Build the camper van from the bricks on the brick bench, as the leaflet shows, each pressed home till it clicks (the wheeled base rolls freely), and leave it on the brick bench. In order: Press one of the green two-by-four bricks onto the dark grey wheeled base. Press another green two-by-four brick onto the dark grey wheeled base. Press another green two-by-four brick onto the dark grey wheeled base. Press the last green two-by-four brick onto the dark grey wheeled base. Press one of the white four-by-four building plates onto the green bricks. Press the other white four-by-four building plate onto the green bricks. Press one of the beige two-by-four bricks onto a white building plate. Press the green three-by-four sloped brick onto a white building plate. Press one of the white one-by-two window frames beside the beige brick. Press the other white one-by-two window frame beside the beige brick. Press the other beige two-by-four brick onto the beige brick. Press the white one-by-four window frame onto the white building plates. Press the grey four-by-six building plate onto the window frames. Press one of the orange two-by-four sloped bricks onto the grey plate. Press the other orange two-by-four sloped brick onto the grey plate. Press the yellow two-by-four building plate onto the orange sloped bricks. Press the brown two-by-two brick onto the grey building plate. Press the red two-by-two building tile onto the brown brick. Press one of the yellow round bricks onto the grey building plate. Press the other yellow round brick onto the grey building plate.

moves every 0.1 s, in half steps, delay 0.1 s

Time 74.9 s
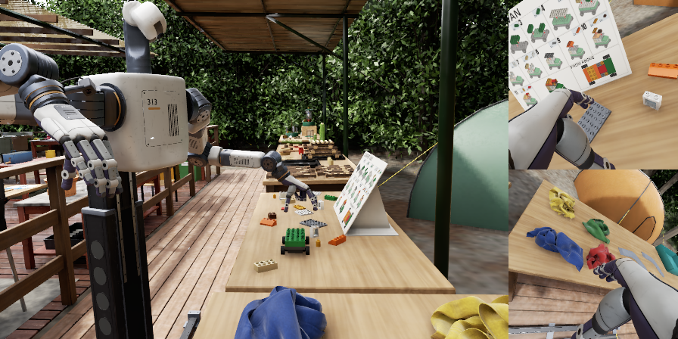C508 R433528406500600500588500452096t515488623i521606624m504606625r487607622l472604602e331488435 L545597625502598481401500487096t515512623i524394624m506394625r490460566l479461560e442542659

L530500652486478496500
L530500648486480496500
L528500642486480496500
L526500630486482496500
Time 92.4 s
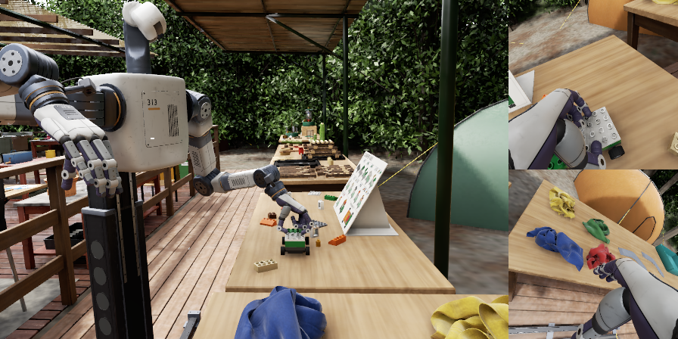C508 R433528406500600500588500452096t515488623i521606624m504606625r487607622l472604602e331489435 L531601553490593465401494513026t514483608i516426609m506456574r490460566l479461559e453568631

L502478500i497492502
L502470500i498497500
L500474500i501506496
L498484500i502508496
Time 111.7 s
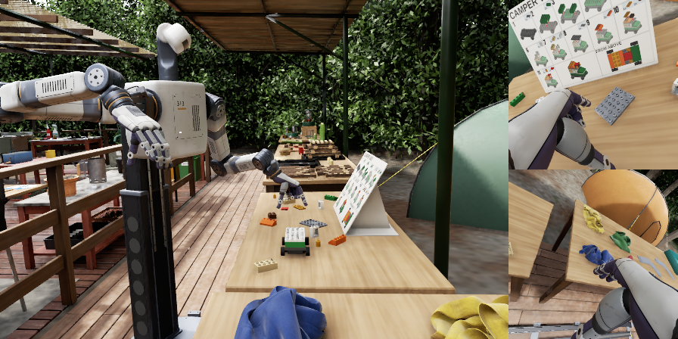C508 R438528475500600500588500452096t515488623i521606624m504606625r487607622l472604602e337489505 L538597641505598480403500475072t515512623i515395624m506456574r490460566l479461559e462560711

L512498640510478504500
L510498642510478504500
L510498642510478504500e459446543
L510498642510478504500e463448537
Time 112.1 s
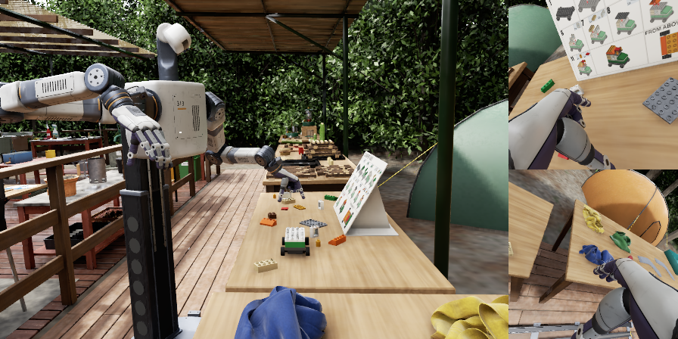C508 R438528475500600500588500452096t515488623i521606624m504606625r487607622l472604602e337489505 L540596668505599486408500461072t515512623i515395624m506456574r490460566l479461559e454548724

L512496640510478504500e468454528
L512498642510478504500e470462520
L510498640508478504500e476466516
L510498640508478506500e476486504
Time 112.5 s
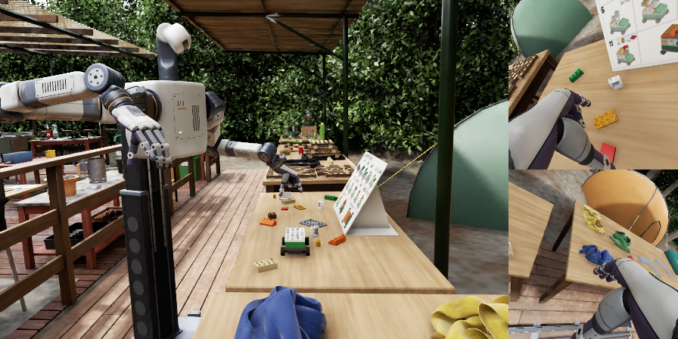C508 R438528475500600500588500452096t515488623i521606624m504606625r487607622l472604602e337488505 L542596696504600493414500448072t515512623i515395624m506456574r490460566l479461559e447539730

L510496632508480506500e480504494
L510498620508482504500
L507498592506486504500
L505500564504490502500e500506498
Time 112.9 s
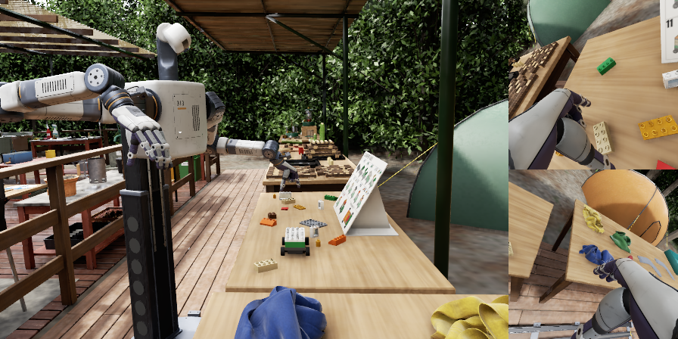C508 R438528475500600500588500452096t515488623i521606624m504606625r487607622l472604602e337488505 L544595722501600498422499437072t515512623i515395624m506456574r490460566l479461559e444537730

L502500532e500510494
L500500510502498500500
hold
hold
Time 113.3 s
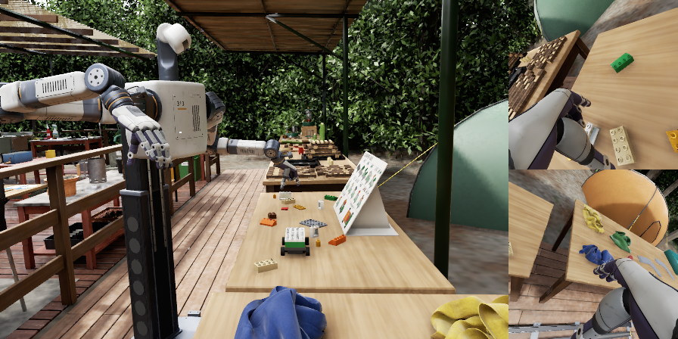C508 R438527475500600500588500452096t515488623i521606624m504606625r487607622l472604602e337488505 L544595730500600500425500434072t515512623i515395624m506456574r490460566l479461559e443538730

hold
Lm500500501
Li503499500m499499512
Li506499500m498491532
Li507499500m499462547
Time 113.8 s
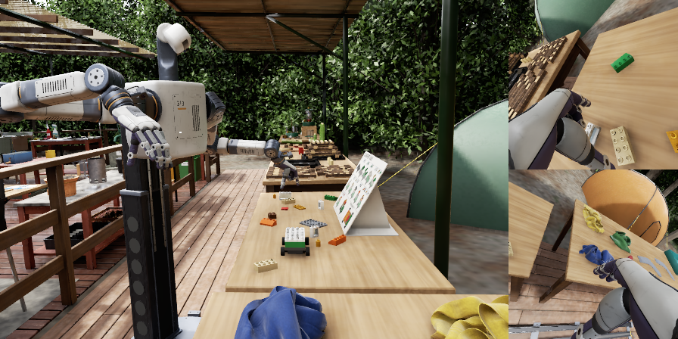C508 R438528475500600500588500452096t515488623i521606624m504606625r487607622l472604602e337488505 L544595730500600500425500434072t515512623i516395624m506457577r490460566l479461559e444538730

Li506500500m501441538
Lm502453519
Lm502471502
Lm500488499
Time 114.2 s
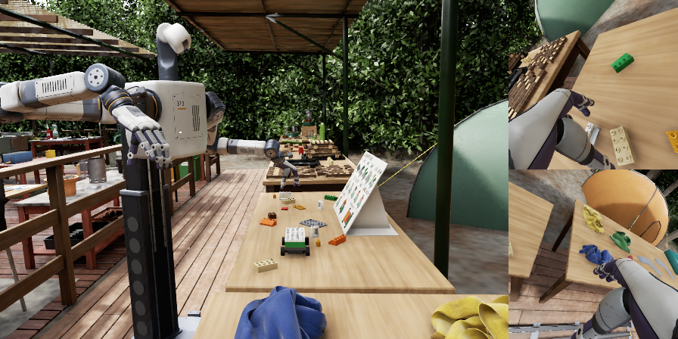C508 R438528475500600500588500452096t515488623i521606624m504606625r487607622l472604602e337488505 L544595730500600500425500434096t515512623i523398625m506405626r490460566l479461559e444538730

hold
L498506498500504500500t500489502i500509500m500511500
L494514490500510500500m500512500
L488528480500520500500t500493501m500512500
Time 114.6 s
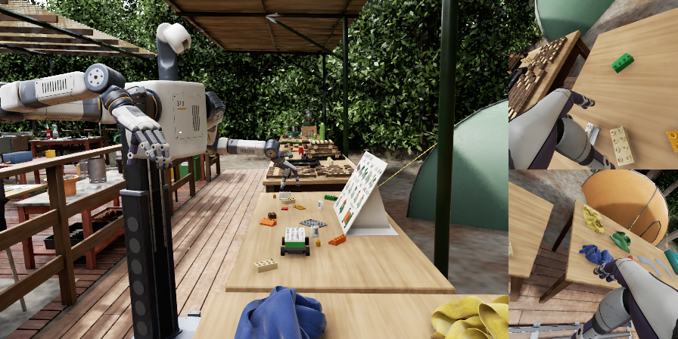C508 R438528475500600500588500452096t515488623i521606624m504606625r487607622l472604602e337488505 L544595730500600500424500435096t515510624i524400626m506396625r490460566l479461559e443538730

L484542470500528500500t500497500i500500499m500504500
L486554472500526500500t500498500i500500499
L490560482500518500500t500497500
L496554492i500501500m500502500
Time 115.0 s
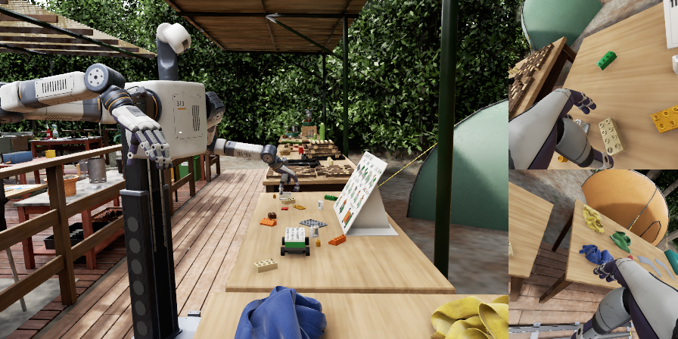C508 R438528475500600500588500452096t515488623i521606624m504606625r487607622l472604602e337488505 L542602725500600500415500447079t515501625i523407625m506407625r490460566l479461559e440538729

L500544498t500487501i500507501m500508500r500500498l500500498
L500528500t500498500i500502501m500502500r499500500l500500501
Lt500501499i500499500m500498500l500500501
Lr500500501l500500501
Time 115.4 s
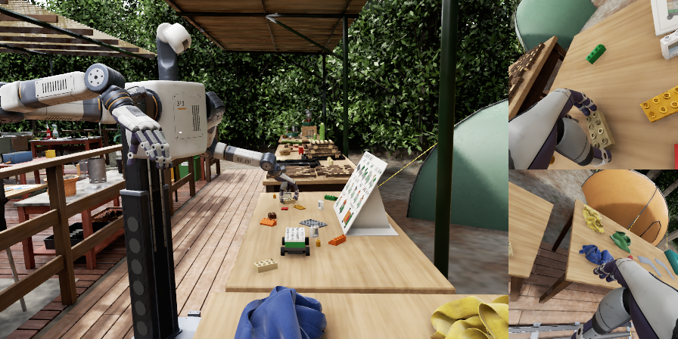C508 R438528475500600500588500452096t515488623i521606624m504606625r487607622l472604602e337488505 L541611725500600500414500450066t515493626i523412626m506413625r490460565l479461558e440541727

hold
hold
Lt500494500i500504500m500505500
hold
Lt500494500i500505500m500505500
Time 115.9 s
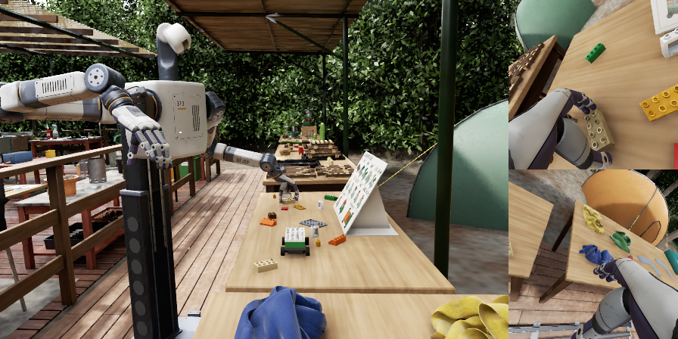C508 R438528475500600500588500452096t515488623i521606624m504606625r487607622l472604602e337488505 L541611725500600500414500450073t515498624i523409625m506409625r490460566l479461560e440542727

Lt500495500i500505500m500505500
Lt500495500m500505500
Lt500495500i500505500m500505500
Lt500499500i501500500m500501500
Lt500491500i500503500m500504499r500500499l500500499
Lt500482499i499507500m500507499r500500497l501500497
Lt501478498i499510500m500510498
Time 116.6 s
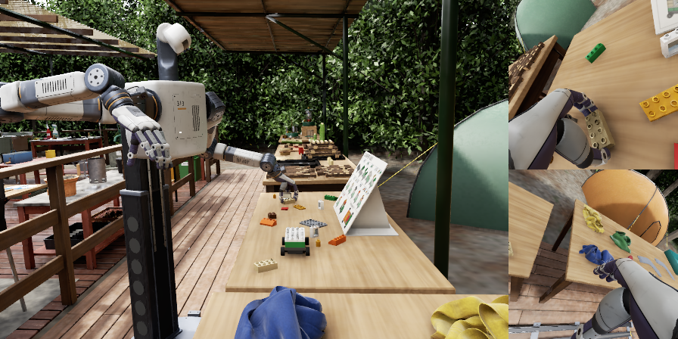C508 R438528475500600500588500452096t515488623i521606624m504606625r487607622l472604602e337488505 L541611725500600500414500450061t515491624i524415625m506416626r490460566l479461559e440542727

Li499510499r500500497
L502496500t501479497i499511499m500511498r500500497l501500497
L502492500
L500484500r500500497
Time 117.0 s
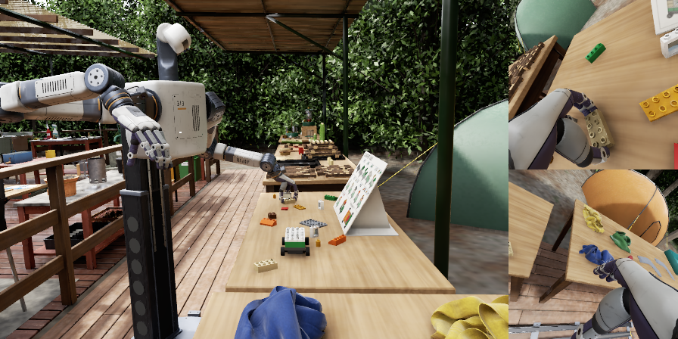C508 R438528475500600500588500452096t515488623i521606624m504606625r487607622l472604602e337488505 L541611725500600500414500450058t515489624i523416625m506416625r490460562l479461556e440541727

L498478500r500500497l500500498e498482512
L500464498e498480512
L500454500e494490504
L502450500r499499498l500499499e488504494
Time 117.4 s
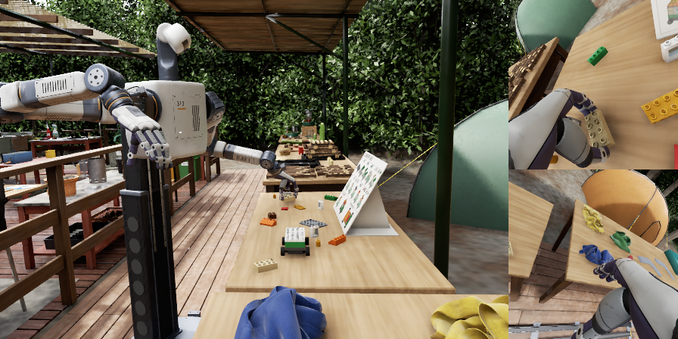C508 R438528475500600500588500452096t515488623i521606624m504606625r487607622l472604602e337488505 L541607725500600500414500450058t515489624i523416625m506416625r491460559l479461553e440539728

L500454500e490504496
L500464500e494504496
L500474500r500499499l500499499e494504496
L500486500e496506494
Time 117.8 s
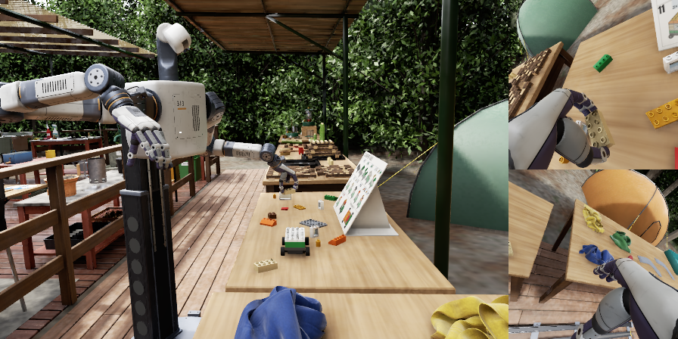C508 R438528475500600500588500452096t515488623i521606624m504606625r487607622l472604602e337488505 L541598724500600500414500450058t515489624i523416625m506416625r490460557l479460552e438539728

Le498504498
Lt502479497r500498499l500499499
hold
hold
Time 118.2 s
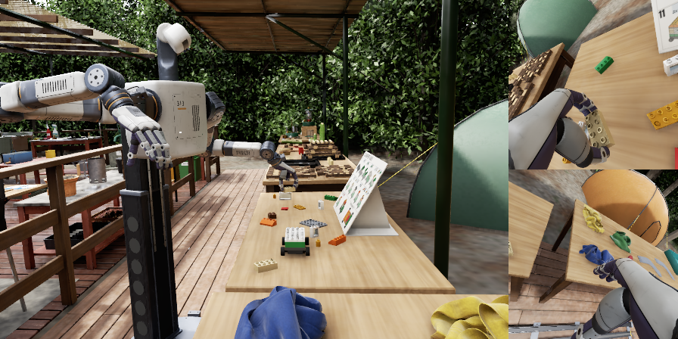C508 R438528475500600500588500452096t515488623i521606624m504606625r487607622l472604602e337489505 L541596724500600500414500450058t515489624i523416625m506416625r490459557l478459551e438540727

L500498480500504500500
L497498454500506500500
L495496416500510500500
L492496388500514500500
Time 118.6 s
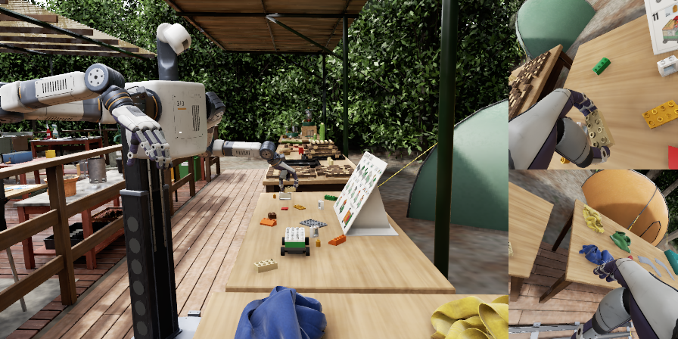C508 R438528475500600500588500452096t515488623i521606624m504606625r487607622l472604602e337489505 L541596721500600500413500451058t516489624i523416625m506416625r490457556l478458551e438541727

L494494366498518500500e522526486
L492494358498518500500e532528486
L494492354500518500500
L492492356500518500500
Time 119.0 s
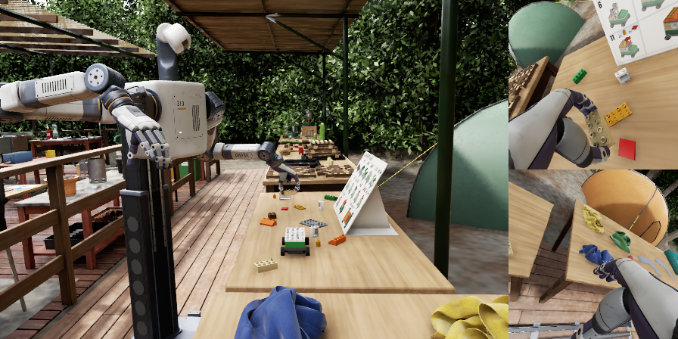C508 R438528475500600500588500452096t515488623i521606624m504606625r487607622l472604602e337488505 L540595697500600500408500461058t516489624i523416625m506416625r490457556l478458551e441546724

L492492356500520500500
L492494354498520500500
L492494354498518502500e569552447
L492494354498518502500e571554437
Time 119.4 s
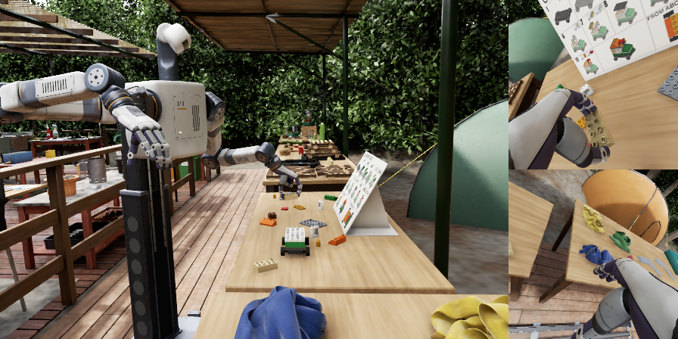C508 R438528475500600500588500452096t515488623i521606624m504606625r487607622l472604602e337489505 L539594670501600500404501472058t516489624i523416625m506416625r490457556l478458551e451555717

L492494354500518500500
L492494354500520500500
L492492354498520500500
L492492356498520502500
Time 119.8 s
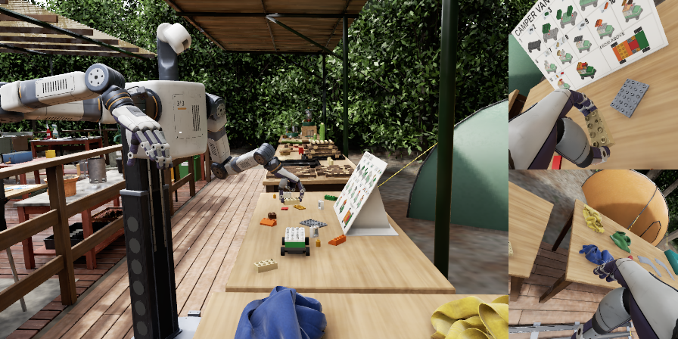C508 R438528475500600500588500452096t515488623i521606624m504606625r487607622l472604602e337488505 L537592641501600500401501484058t516489624i523416625m506416625r490457556l478458551e465566703

L492494356498518500500
L492494356500518500500t500479497i500510499e550530387
L492494356500518500500e546520387
L492492354500518500500e542512385
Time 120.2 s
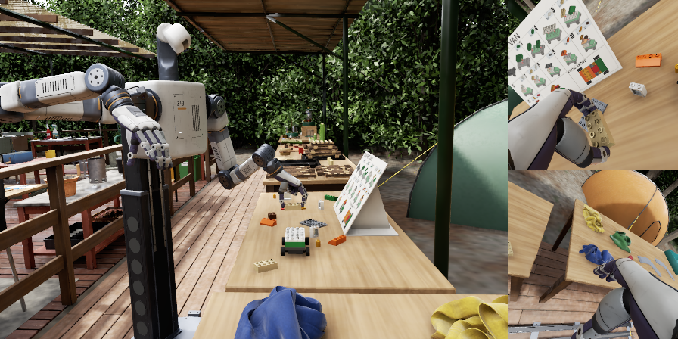C508 R438528475500600500588500452096t515488623i521606624m504606625r487607622l472604602e337488505 L536591614500600500400500496058t516489624i523416625m506416625r490457556l478458551e475574682

L492492362498518500500e532506390
L492494374498516500500e527500402
L495496406498512500500
L495496434498508500500
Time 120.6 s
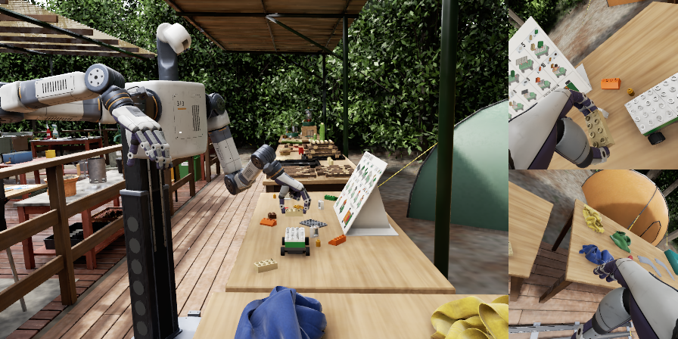C508 R438528475500600500588500452096t515488623i521606624m504606625r487607622l472604602e337488505 L535590587500600500400500508058t515489624i524416625m506416625r490457556l478458551e482575660

L498498468498506500500
hold
hold
hold
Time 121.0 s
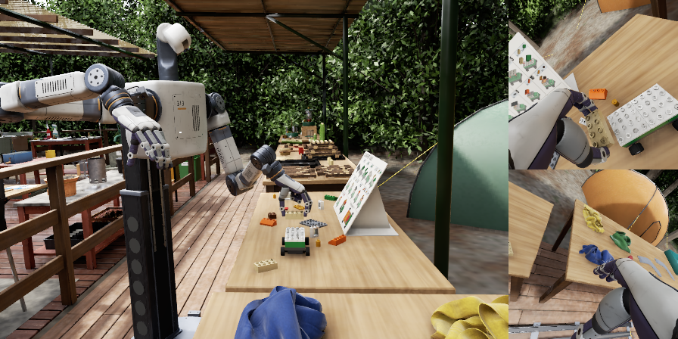C508 R438528475500600500588500452096t515488623i521606624m504606625r487607622l472604602e337488505 L534589578500600499401500512058t515489624i524416625m506416625r490457556l478458551e484575654

hold
L500512486500498500500
L498522474
L498526466500498500500t502479497
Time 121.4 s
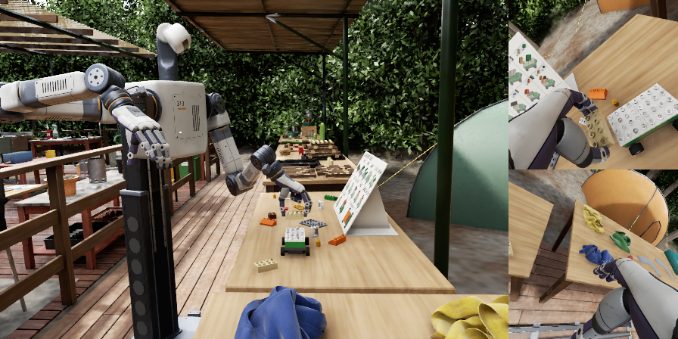C508 R438528475500600500588500452096t515488623i521606624m504606625r487607622l472604602e337488505 L534590578500600499401500512058t515489624i524416625m506416625r490457556l478458551e483575653

L498524470500498500500
L500520480
L498518488
L500512496
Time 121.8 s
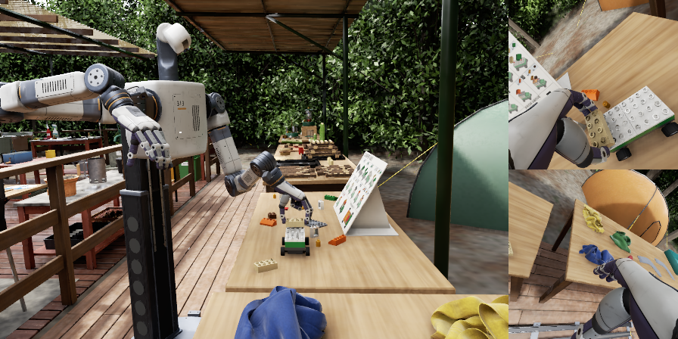C508 R438528475500600500588500452096t515488623i521606624m504606625r487607622l472604602e337488505 L534595572500600500401500510058t516489624i524416625m506416625r490457556l478458551e482575649

L500510500
L500506500
hold
L500504500
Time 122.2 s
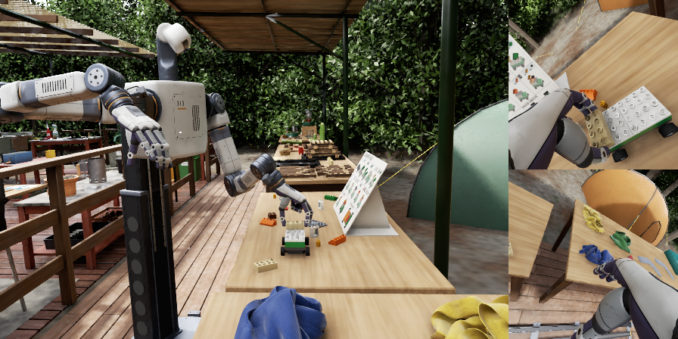C508 R438528475500600500588500452096t515488623i521606624m504606625r487607622l472604602e337488505 L534596572500600499401500511058t516489624i524416625m506416625r490457556l478458551e482575649

hold
hold
hold
L502502502t503467494i498516499m499517497l500500501
L504502500t504455487i498523497m499523494
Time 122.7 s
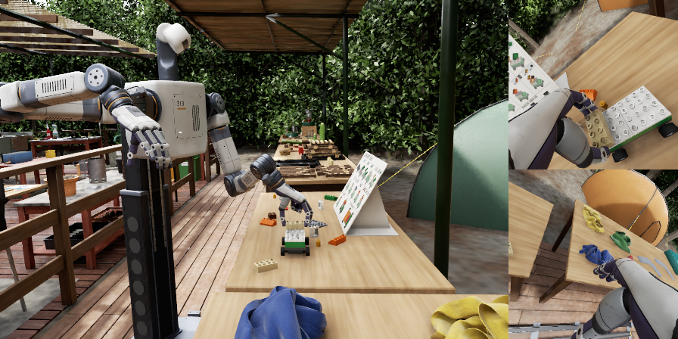C508 R438528475500600500588500452096t515488623i521606624m504606625r487607622l472604602e337488505 L534596571500600499401500511058t516489624i524416625m506416625r490457556l478458551e482575649

L504504500t504454486e512496504
L504508500t505452485i498524496m500524494l501500500e516496508
L502512502e518496512
L502518502e514496512
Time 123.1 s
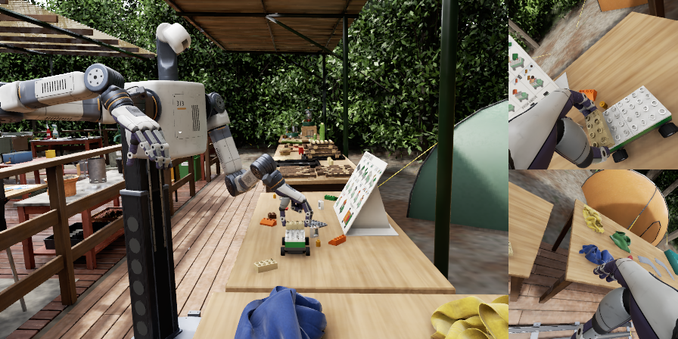C508 R438528475500600500588500452096t515488623i521606624m504606625r487607622l472604602e337488505 L534596571500600499401500511057t516489624i524417625m506417625r490457556l478458551e483574650

L502524502e508498510
L502528502e502500508
L502532502
L502532504
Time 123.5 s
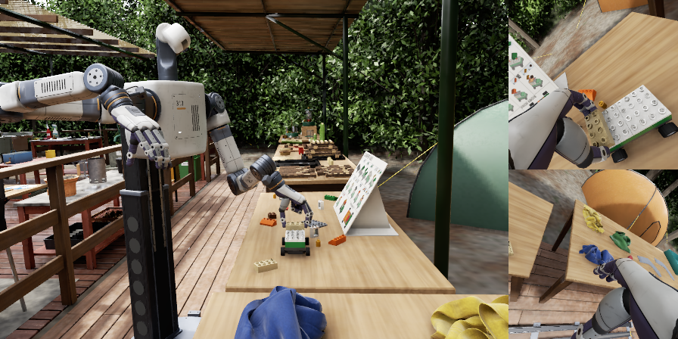C508 R438528475500600500588500452096t515488623i521606624m504606625r487607622l472604602e337488505 L534597571501600499401501511057t516489624i524417625m507417625r490457556l478458551e486574651

L502532504
L502532506
hold
hold
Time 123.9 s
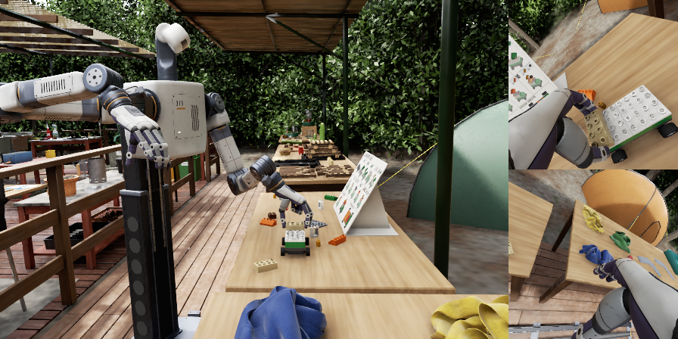C508 R438527475500600500588500452096t515488623i521606624m504606625r487607622l472604602e337488505 L534598571501600498401501511057t516489624i523418625m507418625r490457556l478458551e486574651

L502514504t501474496i499512499m499512498
L502500504t500499500i500500501m500501500
L502498502t500502500i500498500m500498500
L500498502t500504500i500496500m500496500
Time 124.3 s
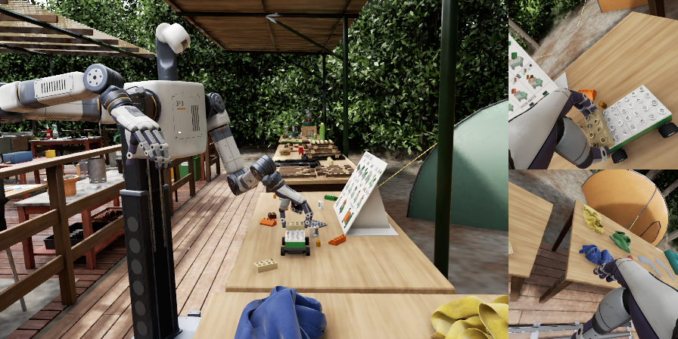C508 R438528475500600500588500452096t515488623i521606624m504606625r487607622l472604602e337489505 L534597571501600499401501511058t516491624i524417625m506417625r490457556l478458551e486574651

Lt500510499i500490499m500490500r500501502l500501501
Lt500521498i500479499m500479500r500501504l500500503
Lm500481500l500502505
Lt500511499r500501506l500501503
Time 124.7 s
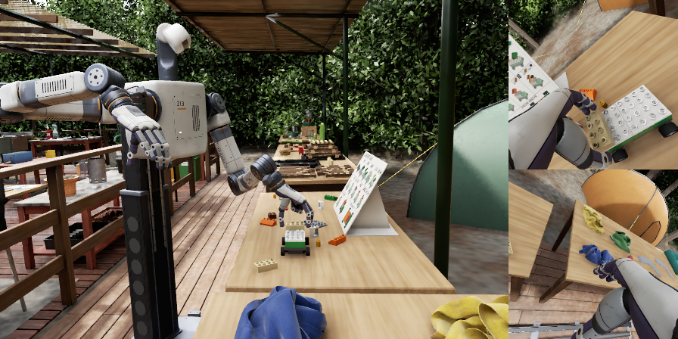C508 R438527475500600500588500452096t515488623i521606624m504606625r487607622l472604602e337489505 L534597572500600499401500511081t515502624i524405626m507406625r490458558l478459552e486574651

Ll501503504
Lr500501505 B499502500
Lt500499500r500500502l501501503 B495511500
Lr500500502 B489524500
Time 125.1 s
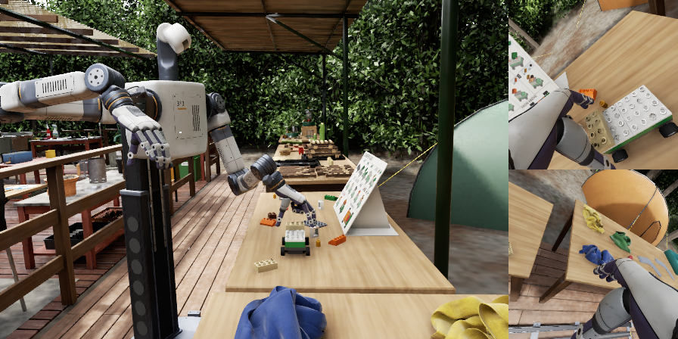C508 R438528475500600500588500452096t515488623i521606624m504606625r487607622l472604602e337488506 L534597572500600499401500511096t516513623i524394624m507394625r490459564l479462557e486574651

B483538501
Ll500499501 B479549501
B476556501
B475558501
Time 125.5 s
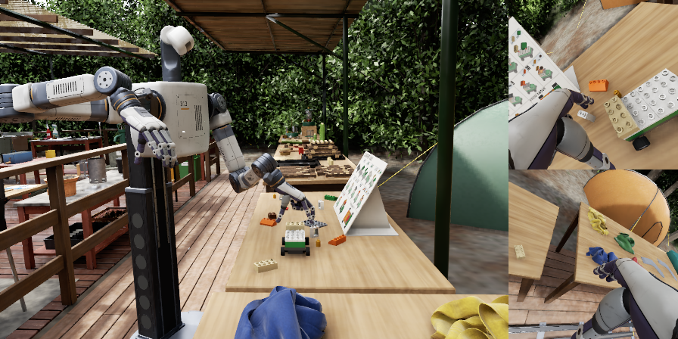C508 R440528490500600500588500452096t515488623i521606624m504606625r487607622l472604602e338488520 L535597586500600500401500510096t515513623i524394624m507394625r490459566l479461559e487574666

B476557501
B478553501
B481544501
B486532500
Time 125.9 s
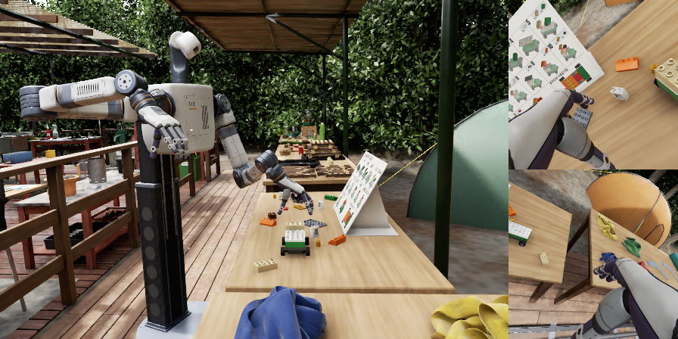C508 R443527516500600500588500452096t515488623i521606624m504606625r487607622l472604602e341488545 L538597613500600499401500510096t515512623i524394624m506394625r490459566l479461560e489574692

B492518500
hold
hold
hold
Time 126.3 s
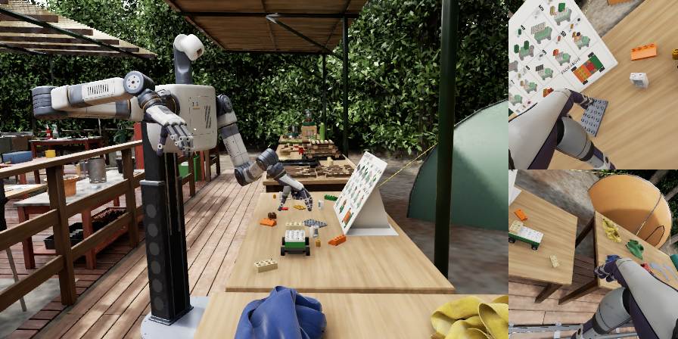C508 R444527527500600500588500452096t515488623i521606624m504606625r487607622l472604602e342488555 L539597623500600499401500510096t515512623i524394624m506394625r490459566l479461560e490574702

hold
hold
hold
hold
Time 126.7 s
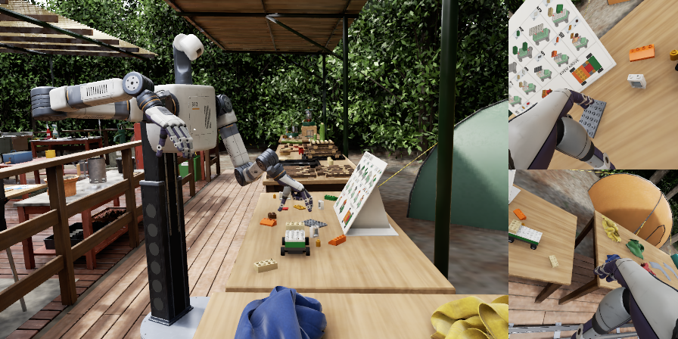C508 R444528525500600500588500452096t515488623i521606624m504606625r487607622l472604602e342488555 L539597622500600499401500510096t515512623i524394624m506394625r490459566l479461560e490574701

hold
hold
hold
hold
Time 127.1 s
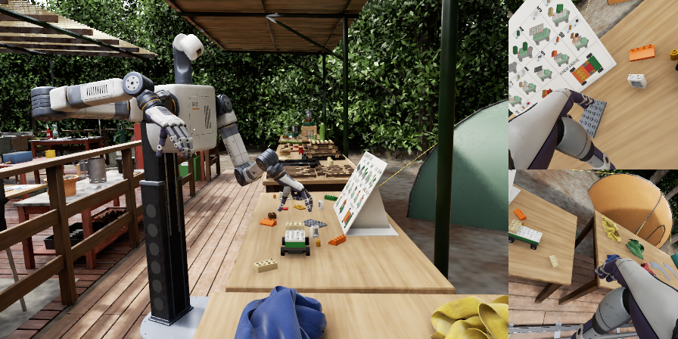C508 R444528525500600500588500452096t515488623i521606624m504606625r487607622l472604602e342488555 L539597622500600499401500510096t515512623i524394624m506394625r490459566l479461560e490574701

Li499500500m499505500
Li497500500m498528496
Li494500499m499553477
Li493500499m500553460
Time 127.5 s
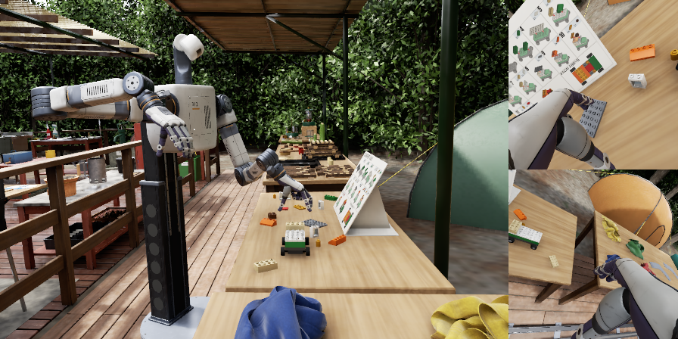C508 R444528525500600500588500452096t515488623i521606624m504606625r487607622l472604602e342488555 L539597622500600499401500510096t515512623i523394624m505402625r490459566l479461560e490574701

Lm501533455
Lm500512472
Lm501503488
Lm500501496
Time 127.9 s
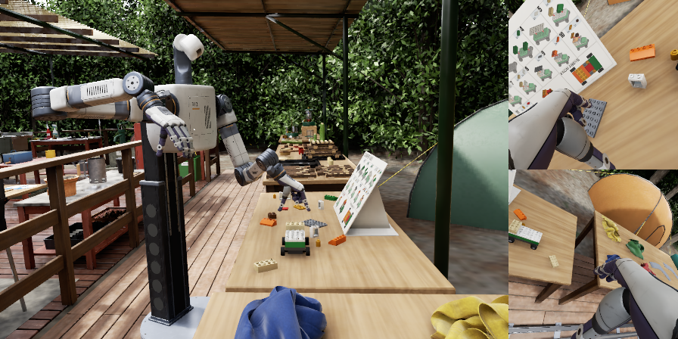C508 R444528525500600500588500452096t515488623i521606624m504606625r487607622l472604602e342488555 L539597622500600499401500510070t516512623i516398625m506456578r490459566l479461560e490574701

Lt499496502i499499500
L502500512500502500500
L506500532500506500500t500497501e513498540
L517498566500512500500e521494578
